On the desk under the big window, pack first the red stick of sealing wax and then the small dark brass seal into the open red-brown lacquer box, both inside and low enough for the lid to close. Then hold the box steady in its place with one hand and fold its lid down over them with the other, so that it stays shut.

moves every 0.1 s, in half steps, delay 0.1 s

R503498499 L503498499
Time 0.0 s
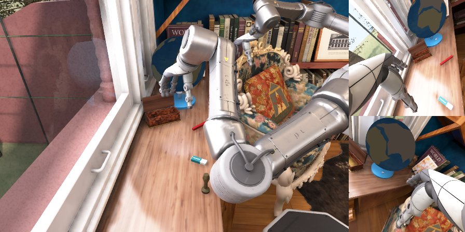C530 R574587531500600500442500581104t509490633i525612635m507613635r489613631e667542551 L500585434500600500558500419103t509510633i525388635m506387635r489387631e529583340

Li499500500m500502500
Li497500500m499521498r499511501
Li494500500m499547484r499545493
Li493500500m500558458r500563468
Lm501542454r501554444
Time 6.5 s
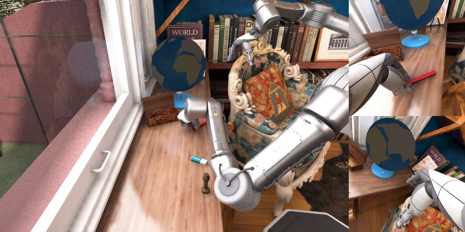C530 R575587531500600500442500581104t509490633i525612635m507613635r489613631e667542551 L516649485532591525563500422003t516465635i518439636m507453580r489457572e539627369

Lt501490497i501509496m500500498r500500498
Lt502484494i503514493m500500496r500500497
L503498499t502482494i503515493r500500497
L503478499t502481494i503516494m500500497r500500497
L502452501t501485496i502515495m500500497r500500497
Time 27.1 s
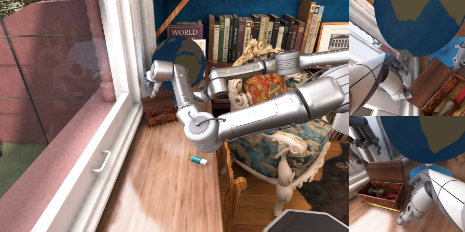C530 R502645516436572473461500592065t510496634i516606636m507547580r490543572e628587519 L468617517471593524516530406027t514479634i516419636m507453580r489457571e519601404

hold
hold
R501496498t500501500 L503500499
R491500496t501505500i500497500 L503504497
R479504493t501506500i500496500e471494462 L504508495
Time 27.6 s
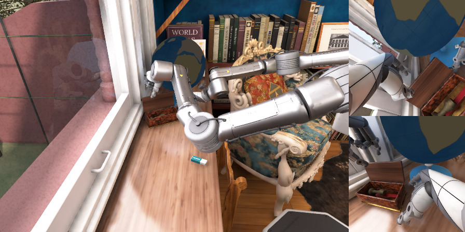C530 R502644516436572473461500592064t510496634i516606636m507547580r490543572e628587519 L468617517471593524516530406027t514479634i516419636m507453580r489457571e519601404

R475506492t501505500e464490452 L504512495
R476504494t501505500i500496499e466490451 L503512497
Rt501507500i500493499e479496467 L505510498
R501498498i500499500 L505510498
R505496498499498502500t501505500i500504500 L505510498
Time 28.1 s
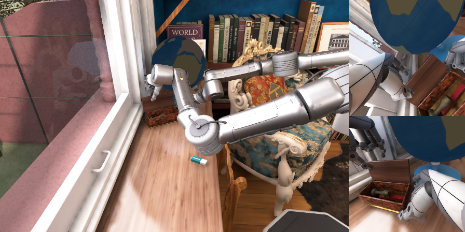C530 R496646515436572473461500592050t511506634i516598635m507547580r490543572e622585510 L468621516471593524516530406027t514479634i516419636m507453580r489457571e520603403

Rt500501500 L505512498
R504498500500500500500t500506500i501489500m500500499r500500499 L503512497
Rt500512500i501481500m500500497r500500497 L503512497
Rt501518499i502478500m500500496 L504512495
R505496498t500516499i501484500r500500497 L504510495
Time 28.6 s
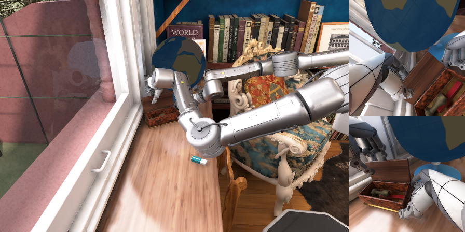C530 R496646515436572472461501592043t512510634i516592635m507547578r490543570e622586510 L469625516471593524516530406027t514479634i516419636m507453580r489457571e521605402

Rt501519498i501482499m500500497r500500497 L503508497500500500500
Rt501519498m500500497r500500497 L505508498
Rt501519498m500500497r500500497
Rt501519498m500500497r500500497
Rt501519498m500500497r500501497
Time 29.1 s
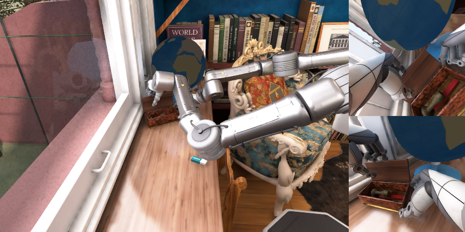C530 R496646514436572472461500592042t512511634i516592635m507547573r490543565e622586510 L469627515471593524516530406027t514479634i516419636m507453580r489457571e522606401

Rt501519498m500500497r500501497
Rt501519498m500500497
Rt501519498m500501497r500501498
Rt501519498
R507496499t501519498r499501499
Rt501519498r499502499
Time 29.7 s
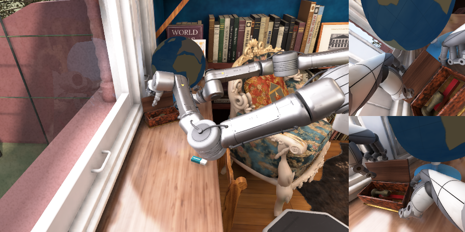C530 R496646514436572472461500592043t512511634i516592635m507548568r489545561e622586511 L469627515471593524516530406027t514479634i516419636m507453580r489457571e522606401

Rt501519498
Rt501519498
R505496498t501519498
Rt500519498 L505496493
Rt500519498 L509492480500498500500
Rt500519498 L512490471500496500500
Rt500519498 L515488469
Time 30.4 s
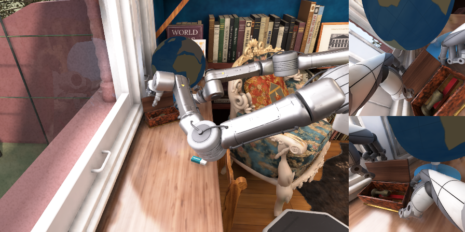C530 R496646514436572472461500592043t512511634i516592635m507548568r489547560e622586511 L469627513471593524517529406027t514479634i516419636m507453580r489457571e522606399

Rt500519498 L514492471
Rt500519498 L514492471
Rt500519498 L515496469i500501500
Rt500519498 L517500470
Rt500519498 L517504470
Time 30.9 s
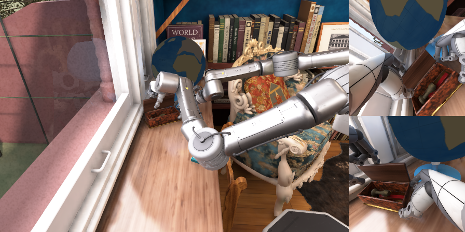C530 R496646514436572473461500592043t512511634i516592635m507548568r489547560e622586511 L473625505471593524518530406027t514479634i516419636m507453580r489457571e522607391

Rt500519498 L517506470
Rt500519498 L514510471
Rt500519498 L514514473
Rt500519498 L513516475
Rt500519498 L512520477
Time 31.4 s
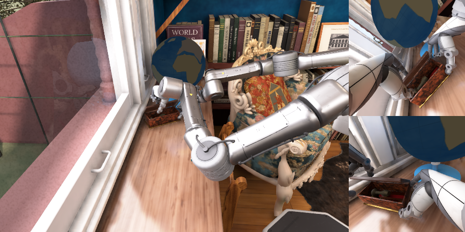C530 R496646514436572473461500592043t512511634i516592635m507548568r489547560e622586511 L476628497471593524518530406027t514479634i516419636m507453580r489457571e524610381

Rt500519498 L510520481
Rt500519498 L510516487
Rt500519498 L508514491
Rt500519498 L505514493
Rt500519498 L505514493
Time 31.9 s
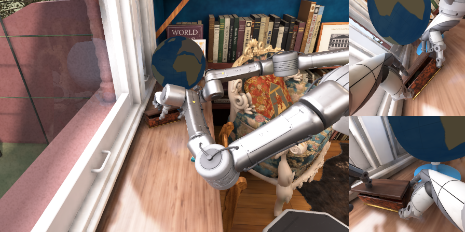C530 R496646514436572473461500592043t512511634i516592635m507548568r489547560e622586511 L478633493471593524518530406027t514479634i516419636m507453580r489457571e526612377

Rt500519498 L506516492
Rt499519498 L505510493
Rt499519498
Rt499519498i502482498
Rt499519498 L504500502
Rt499519498i502482499
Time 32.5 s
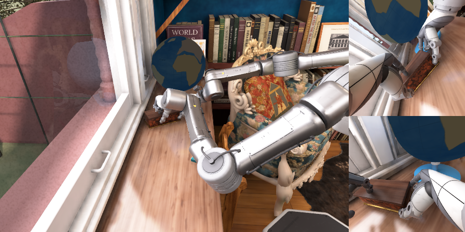C530 R496646514436572473461500592043t512511634i516592635m507548568r489547560e622586511 L479636492471593524518530406027t514479634i516419636m507453580r489457571e527614376

Rt500509500i501491500 L503492499i500501499
R505494498t500499500i499500500 L503478499
L503464499
Ri500501500 L505460498i500499500
Rt500499500 L508462492t499504500i500495501
Ri501501500 L513462486t499507500i500492501
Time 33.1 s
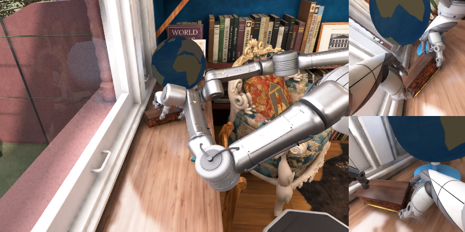C530 R496646514436572473461500592045t512509634i515593635m507548568r489547560e622585511 L479631492471593524518530406026t514479634i516420635m507453580r489457571e525611375

R513494501t499496500i500505500m500500501 L516464477t498510500i500490500
R526490505500498500500t499492500i500508500m500499506r500498505e511484526 L522464468t498509500i500491500
R537488505t498490500i500510500r501497507e519478538 L526466463
R541484500500498500500t499492500m500500507r501497507e524482541 L527466462
R545476482500498500500t499495500i500504500m500500506r500499506 L527468462
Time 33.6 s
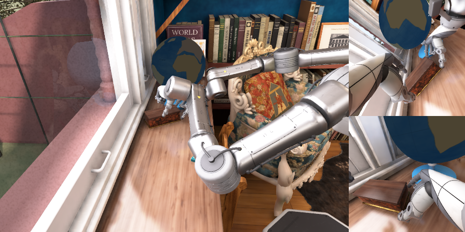C530 R500645515436572472460500592057t511501634i516602635m507547573r489545564e625583517 L483622485470593524518530406044t512490634i516407636m507453580r489457571e525606368

R552468464m500500505 L527470462
R561458454m500500503r500500503 L522474468
R570452453m500500502 L516480477
R574450459 L512488488
R573450466
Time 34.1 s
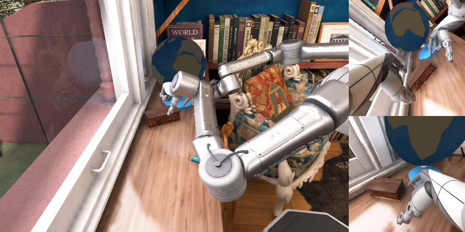C530 R517634506436571472460500592064t510496634i516606635m507547580r489544571e637575533 L489614476471593524518530406045t512491634i516407636m507453580r489457571e526601358

R564456473
R545468480 L503498499
R527482488
R513492495
hold
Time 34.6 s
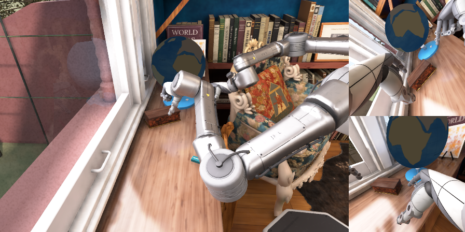C530 R529626500436572472460500591064t510496634i516606635m507547580r489544571e642571538 L489614475471593524518530406045t512491634i516407636m507453580r489457571e526601358

hold
hold
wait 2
R500498500
hold
hold
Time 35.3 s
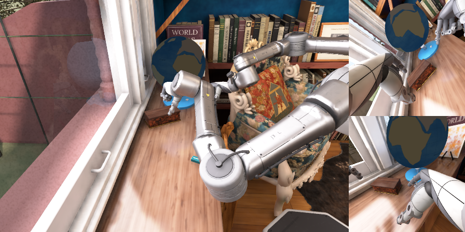C530 R529626501436572472459500591064t510496634i516606635m507547580r489544571e642571538 L489614475471593523518529406045t512491634i516407636m507453580r489457571e526601358

R503498499
hold
hold
hold
hold
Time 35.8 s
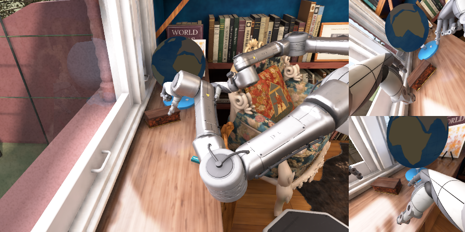C530 R528626500436572472459500591064t510496634i516606635m507547580r489544571e642571538 L489614475471593523518529406045t512491634i516407636m507453580r489457571e526601358

hold
hold
hold
hold
hold
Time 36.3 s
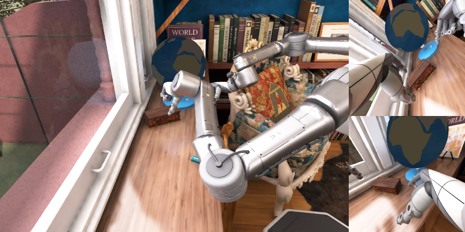C530 R528626500436572472459500591064t510496634i516606635m507547580r489544571e642571538 L489614475471593523518529406045t512491634i516407636m507453580r489457571e526601358

done
